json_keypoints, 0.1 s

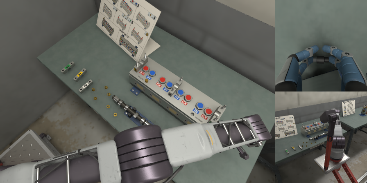R 858 -451 897, 0 0 -100, -93 37 0, 9, tips 19 -14 143, 18 11 142, -18 28 146, -18 -27 146. Base. Camera 558 -249 1639, 32 28 -91, 65 -76 -1
{"arm": {"points": [857.4, -451.1, 1016.8, 871.3, -456.9, 896.8, 844.5, -446.1, 896.7], "thumb": [18.6, -13.8, 143.2], "index": [18.4, 11.0, 142.1], "middle": [-18.4, 28.0, 146.1], "ring": [-18.4, -27.3, 146.3]}, "base": [0.0, 0.0, 0.000]}

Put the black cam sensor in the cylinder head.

{"arm": {"points": [856.9, -454.1, 1017.8, 869.8, -459.4, 897.8, 845.1, -449.4, 897.7], "thumb": [18.7, -13.1, 142.8], "index": [18.4, 9.5, 141.5], "middle": [-18.4, 11.6, 141.5], "ring": [-18.4, -11.5, 141.7]}}
